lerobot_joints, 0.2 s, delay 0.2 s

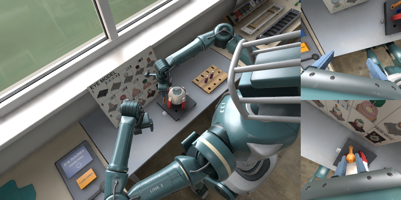R joints 103 1 -108 80 -74 75 29, 446 60 124, -1 0 -100, 72 -70 -1, 26. L joints 115 81 -98 130 -77 99 22, 319 316 213, 0 0 -100, -48 -88 0, 100. Torso joints 345. Base. Camera 15 417 970, 45 -27 -85, -63 -77 -9
{"right_j1.pos": 102.6, "right_j2.pos": 1.4, "right_j3.pos": -107.7, "right_j4.pos": 80.5, "right_j5.pos": -73.7, "right_j6.pos": 75.4, "right_j7.pos": 29.3, "right_grip.pos": 23, "left_j1.pos": 114.5, "left_j2.pos": 80.5, "left_j3.pos": -98.3, "left_j4.pos": 130.1, "left_j5.pos": -76.7, "left_j6.pos": 99.3, "left_j7.pos": 22.0, "left_grip.pos": 91, "t1.pos": 345.3, "forward.pos": 0.0, "left.pos": 0.0, "turn_left.pos": 0.0}

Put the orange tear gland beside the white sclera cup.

{"right_j1.pos": 101.9, "right_j2.pos": 1.2, "right_j3.pos": -108.3, "right_j4.pos": 80.4, "right_j5.pos": -74.3, "right_j6.pos": 74.7, "right_j7.pos": 29.4, "right_grip.pos": 14, "left_j1.pos": 114.5, "left_j2.pos": 80.5, "left_j3.pos": -98.3, "left_j4.pos": 130.1, "left_j5.pos": -76.7, "left_j6.pos": 99.3, "left_j7.pos": 22.0, "left_grip.pos": 91, "t1.pos": 345.3, "forward.pos": 0.0, "left.pos": 0.1, "turn_left.pos": 0.0}
